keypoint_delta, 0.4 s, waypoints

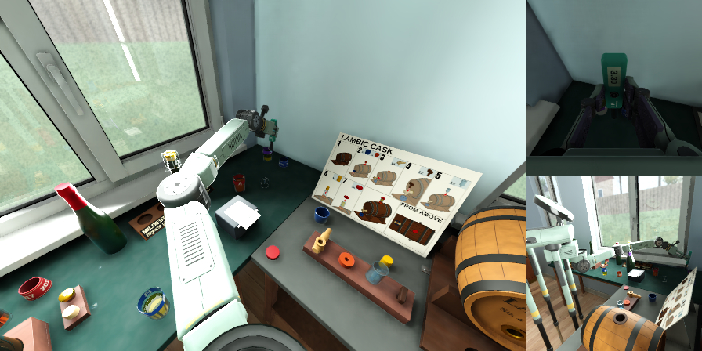R 41 365 823, 39 51 77, 89 0 -46, 31. Base. Head -6 38. Camera 580, 0 61 79, 100 0 0

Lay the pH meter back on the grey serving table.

R544472422548552434514552415 B500500500 E500500
